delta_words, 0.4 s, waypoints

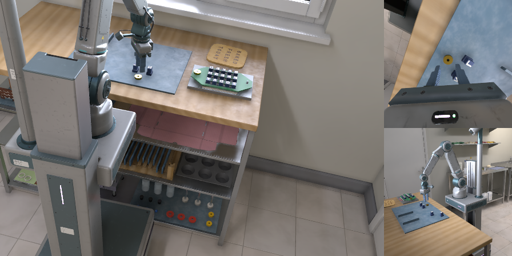R -108 903 1407, 1 100 0, -41 1 91, 37. Base. Camera 971, 7 65 76, 99 -11 0

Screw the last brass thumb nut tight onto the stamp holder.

R left 7 down 50 near 2 ccw 2
